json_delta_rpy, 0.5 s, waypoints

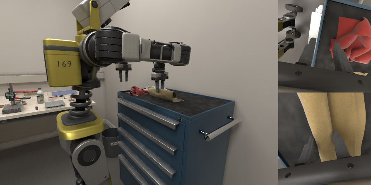R 489 17 451, 6 0 -100, 100 0 6, 32. L 351 273 506, 0 0 -100, 100 1 0, 35. Base. Camera -117 -626 614, 55 81 -20, 83 -56 0

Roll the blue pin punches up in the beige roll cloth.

{"right": {"position": {"x": -33.4, "y": 0.0, "z": -22.6}, "rotation": {"roll": -0.2, "pitch": 3.3, "yaw": 0.0}, "grip": 0.25}, "left": {"position": {"x": -0.4, "y": -0.1, "z": 0.2}}, "base": {"forward": 0.0, "left": 0.1, "turn_left": 0.0}}
